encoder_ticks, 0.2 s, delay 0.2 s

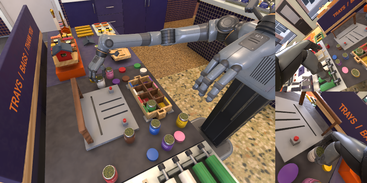R joints 55 50 -29 45 78 -62 -32, 733 -445 72, 1 0 -100, 91 40 0, 41, tips 17 15 124, 26 74 125, 6 73 125, -13 40 67. L joints 93 68 -51 129 84 -98 81, 483 72 375, 0 0 -100, -100 0 0, 96, tips 17 13 122, 29 -106 123, 6 -107 125, -18 -107 121. Torso joints 642. Base. Camera 791 221 620, -30 -62 -73, -90 43 1
2675,2617,1719,2564,2931,1338,1687,41,17,15,124,26,74,125,6,73,125,-13,40,67,3111,2821,1462,3516,3004,933,2966,96,17,13,122,29,-106,123,6,-107,125,-18,-107,121,642,0,0,2048

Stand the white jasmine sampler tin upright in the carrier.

2669,2632,1724,2596,2928,1325,1709,25,18,23,123,26,72,124,6,70,124,-13,40,63,3111,2822,1463,3517,3005,932,2967,96,17,13,122,29,-106,123,6,-107,125,-18,-107,121,642,0,0,2048
